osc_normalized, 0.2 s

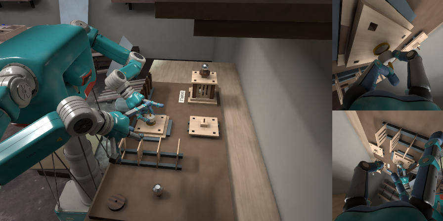R 407 -336 227, 46 54 -70, -76 65 0, 28, tips 0 -21 123, 94 0 110, 0 20 123, -94 0 110. L 417 -70 80, 66 -26 -70, 35 94 -2, 31, tips 0 22 123, -17 0 79, 0 -22 123, -93 0 111. Camera 519 -827 671, -3 81 -59, 100 3 -1

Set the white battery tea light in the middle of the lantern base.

[0.000, 0.000, 0.000, 0.000, 0.000, 0.000, 0.56, 0.000, 0.000, 0.000, 0.000, 0.000, 0.000, 0.000, 0.000, 0.000, 0.000, 0.000, 0.000, 0.005, 0.005, -0.028, 0.014, -0.001, 0.014, 0.75, 0.000, 0.000, 0.000, 0.000, 0.000, 0.000, 0.000, 0.000, 0.000, 0.000, 0.000, 0.000]
